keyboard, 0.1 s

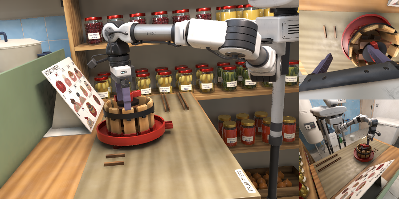R -106 262 925, 0 100 1, -28 -1 96, 109. Base. Camera 432, -2 27 96, 100 8 0

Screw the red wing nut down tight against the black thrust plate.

> d2 f1 w15 q4
